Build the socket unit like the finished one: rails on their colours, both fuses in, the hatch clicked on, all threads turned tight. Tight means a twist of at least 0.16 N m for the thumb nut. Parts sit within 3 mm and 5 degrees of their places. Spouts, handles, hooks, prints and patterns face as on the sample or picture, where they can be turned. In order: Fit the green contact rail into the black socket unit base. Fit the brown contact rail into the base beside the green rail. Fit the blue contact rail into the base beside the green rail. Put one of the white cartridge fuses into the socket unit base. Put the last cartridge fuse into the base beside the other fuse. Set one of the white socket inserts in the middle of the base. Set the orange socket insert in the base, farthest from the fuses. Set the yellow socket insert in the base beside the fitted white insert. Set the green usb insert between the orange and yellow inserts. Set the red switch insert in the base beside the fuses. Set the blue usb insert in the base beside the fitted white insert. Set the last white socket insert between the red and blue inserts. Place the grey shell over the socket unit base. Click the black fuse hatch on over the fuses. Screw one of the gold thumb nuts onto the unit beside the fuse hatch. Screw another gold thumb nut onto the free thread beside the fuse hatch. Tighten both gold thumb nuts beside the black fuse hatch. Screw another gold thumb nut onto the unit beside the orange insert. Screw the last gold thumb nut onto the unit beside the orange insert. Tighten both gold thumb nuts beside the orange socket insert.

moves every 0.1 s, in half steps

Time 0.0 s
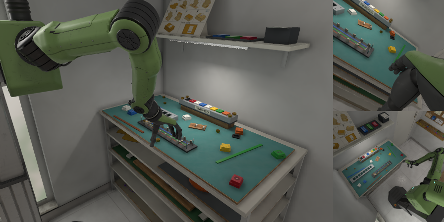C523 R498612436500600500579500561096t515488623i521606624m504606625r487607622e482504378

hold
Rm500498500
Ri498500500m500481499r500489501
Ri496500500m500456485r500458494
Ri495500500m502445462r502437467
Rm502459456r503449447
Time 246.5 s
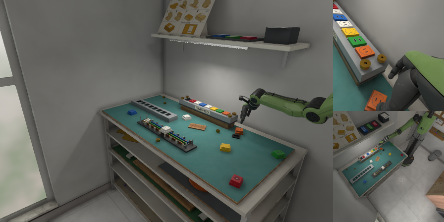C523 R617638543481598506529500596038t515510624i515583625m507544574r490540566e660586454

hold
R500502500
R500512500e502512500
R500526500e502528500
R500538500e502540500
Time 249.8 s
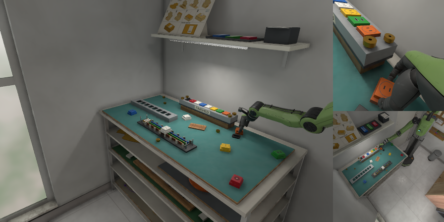C523 R617656542477597507530500596024t516520624i515573625m507544571r490540563e660596453

Rm500500497r500500497
Rm500500497r500500497
Rm500500497r500500497
hold
Rm500500497r500501497
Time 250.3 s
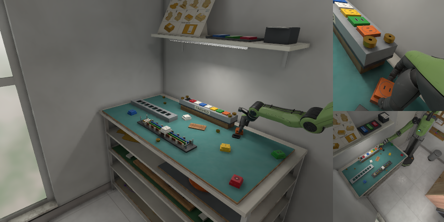C523 R617656542477597507530500596024t516520624i515573626m507544566r490540559e659596453

hold
R500486500
R502464500502502498500i504474492m500501498r500501499
R516450499497510494500
R536450499490520492500
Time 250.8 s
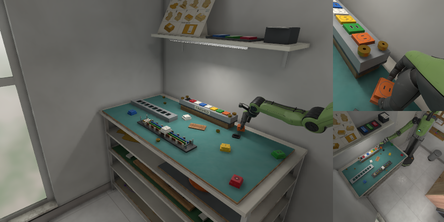C523 R620648542480598506535501594024t515520624i516573626m507545563r490542556e662596453

R549456501486528492500r500501499
R557464500486532492500
R557470498489532494500
R555474498493534497500
R551476499496534499500
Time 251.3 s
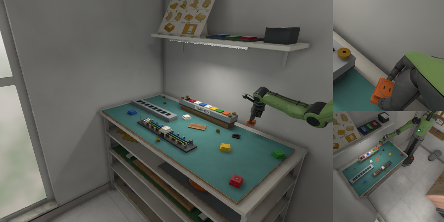C523 R634639542486599502562507578024t515520624i516573626m507545563r490543556e665592457

R550480497496534499500
R546482498498534500500
R546486498500534500500
R542490496500530500500
R532496496502522500500
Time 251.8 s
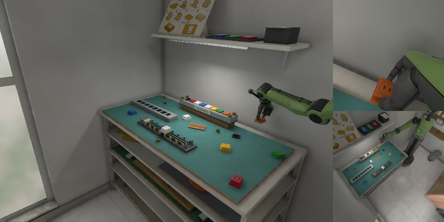C523 R646636542487599506582508556024t515520624i516573626m507545563r490543556e669589460

R522498498502514500500
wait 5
R500500498
hold
hold
hold
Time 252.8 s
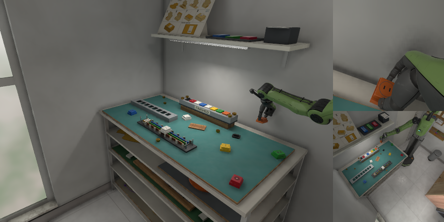C523 R648636541487599507584507553024t515520624i516573626m507545563r490543556e670589460

Rt502525493 B501500505
B502500515
B503500528
R496500499 B504500540
R496500499 B505500549
